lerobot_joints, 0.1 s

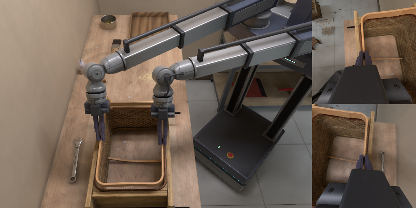R joints 11 221 221 29 -73 -62, 967 -236 209, 38 40 -84, 73 -69 0, 5. L joints -25 172 179 -31 -79 73, 823 -63 208, 39 38 -84, 69 -72 0, 5. Torso joints 799. Camera 1153 228 966, -45 -44 -78, -70 72 0
{"right_j1.pos": 10.9, "right_j2.pos": 220.6, "right_j3.pos": 220.5, "right_j4.pos": 28.9, "right_j5.pos": -72.8, "right_j6.pos": -62.0, "right_grip.pos": 7, "left_j1.pos": -25.5, "left_j2.pos": 171.9, "left_j3.pos": 179.2, "left_j4.pos": -31.4, "left_j5.pos": -79.0, "left_j6.pos": 72.5, "left_grip.pos": 7, "t1.pos": 799.4}

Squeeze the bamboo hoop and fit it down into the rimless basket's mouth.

{"right_j1.pos": 11.0, "right_j2.pos": 220.4, "right_j3.pos": 220.3, "right_j4.pos": 29.1, "right_j5.pos": -73.0, "right_j6.pos": -62.2, "right_grip.pos": 0, "left_j1.pos": -25.6, "left_j2.pos": 172.7, "left_j3.pos": 180.0, "left_j4.pos": -31.4, "left_j5.pos": -79.1, "left_j6.pos": 72.6, "left_grip.pos": 0, "t1.pos": 799.4}
